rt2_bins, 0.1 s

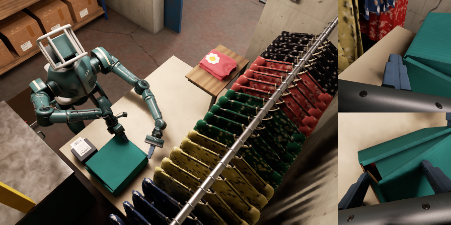R 535 -4 154, 38 5 -92, 92 11 39, 90. L 720 56 101, 46 -83 -31, -87 -49 0, 0. Base. Camera 1206 -268 1501, -39 37 -84, 66 75 3

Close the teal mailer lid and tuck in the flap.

0 127 128 128 127 132 128 46 128 128 128 128 128 128 255 128 128 128
